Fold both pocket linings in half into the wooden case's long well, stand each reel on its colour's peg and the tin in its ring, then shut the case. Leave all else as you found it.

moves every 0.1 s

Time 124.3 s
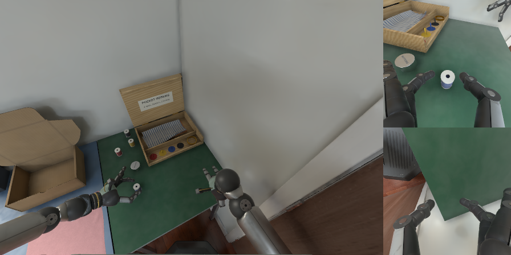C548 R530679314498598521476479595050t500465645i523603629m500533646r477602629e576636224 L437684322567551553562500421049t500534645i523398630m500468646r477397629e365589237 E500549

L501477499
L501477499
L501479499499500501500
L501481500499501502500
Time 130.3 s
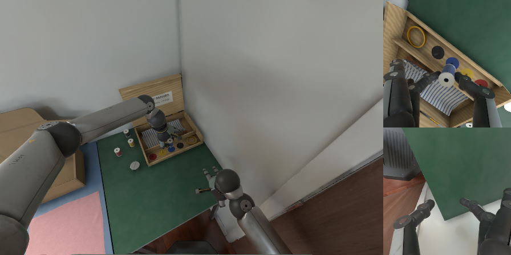C548 R530679314498598521476479595050t500465645i523603629m500533646r477602629e576636223 L475675378513597519446523419023t500522644i523411640m500482645r477422645e416583313 E500549

L500509499
hold
L500500499
hold
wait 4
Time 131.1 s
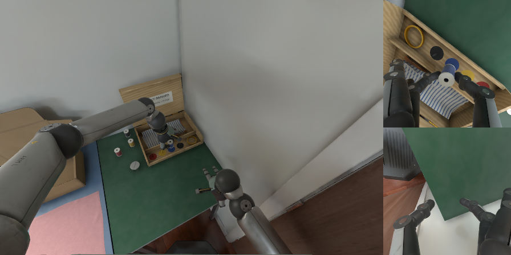C548 R530679314498598521476479595050t500465645i523603629m500533646r477602629e576636224 L475677378513597520446524419023t500522644i523411640m500482645r477422645e417584312 E500549

hold
L499499498
hold
L500499499
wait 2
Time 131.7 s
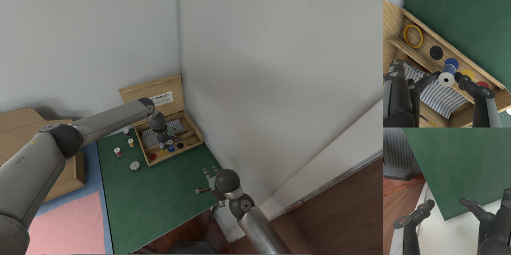C548 R530679314498598521476479595050t500465645i523603629m500533646r477602629e576636224 L475677378513597520446524419023t500522644i523411640m500482645r477422645e417585312 E500549

L500499499
L499500500
L499501500
L500502499
L500503499
